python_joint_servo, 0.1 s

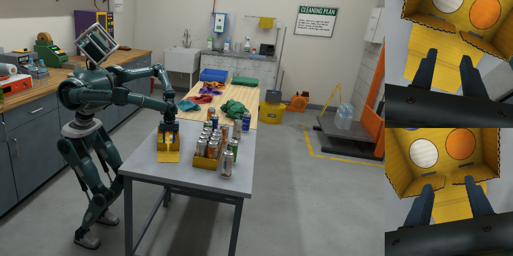R joints 100 8 -118 67 -70 70 -57, 542 -35 892, 2 0 -100, 93 36 2, 44. L joints 103 50 -116 108 -87 71 -3, 436 230 886, 1 -1 -100, -85 -52 0, 33. Torso joints 372. Base. Camera 1101 -1555 1659, -25 89 -39, 95 29 7
right.servo_j([1.747, 0.132, -2.055, 1.174, -1.227, 1.221, -0.999])
right.gripper.move(0.044)
left.servo_j([1.794, 0.880, -2.030, 1.887, -1.517, 1.244, -0.053])
left.gripper.move(0.033)
torso.move(0.372)
base.move(0.000, 0.000, 0.000)

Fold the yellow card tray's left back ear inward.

right.servo_j([1.716, 0.123, -2.064, 1.152, -1.227, 1.214, -1.013])
right.gripper.move(0.045)
left.servo_j([1.809, 0.912, -2.023, 1.892, -1.500, 1.267, 0.092])
left.gripper.move(0.000)
torso.move(0.371)
